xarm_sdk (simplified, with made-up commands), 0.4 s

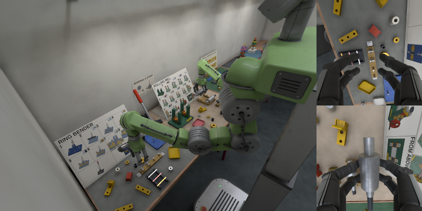R 562 -365 107, 1 0 -100, 100 0 1, 29, tips 18 -22 145, 18 23 146, -18 23 146, -18 -22 146. L 416 432 145, 0 0 -100, 98 -17 0, 43, tips 18 29 147, 18 -29 147, -18 -29 147, -18 29 147. Base. Camera -61 698 841, 61 -55 -58, -71 -71 -7
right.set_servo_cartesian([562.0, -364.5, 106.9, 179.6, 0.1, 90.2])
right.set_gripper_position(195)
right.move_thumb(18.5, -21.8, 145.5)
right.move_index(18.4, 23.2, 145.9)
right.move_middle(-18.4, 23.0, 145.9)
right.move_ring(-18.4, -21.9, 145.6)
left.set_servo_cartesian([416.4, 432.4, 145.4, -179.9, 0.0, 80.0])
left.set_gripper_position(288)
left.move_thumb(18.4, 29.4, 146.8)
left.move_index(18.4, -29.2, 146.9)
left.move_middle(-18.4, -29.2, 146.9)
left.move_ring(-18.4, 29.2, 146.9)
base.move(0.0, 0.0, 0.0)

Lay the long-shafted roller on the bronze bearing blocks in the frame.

right.set_servo_cartesian([552.9, -271.3, 153.7, 179.9, -0.1, 90.2])
right.set_gripper_position(94)
right.move_thumb(18.5, 3.2, 133.8)
right.move_index(18.4, -15.0, 125.6)
right.move_middle(-18.4, -14.0, 126.9)
right.move_ring(-18.4, 14.8, 125.7)
left.set_servo_cartesian([416.0, 432.6, 145.3, -179.9, 0.0, 80.0])
left.set_gripper_position(289)
left.move_thumb(18.4, 29.7, 146.9)
left.move_index(18.4, -29.9, 147.1)
left.move_middle(-18.4, -29.9, 147.1)
left.move_ring(-18.4, 29.9, 147.1)
base.move(0.1, 0.0, 0.0)
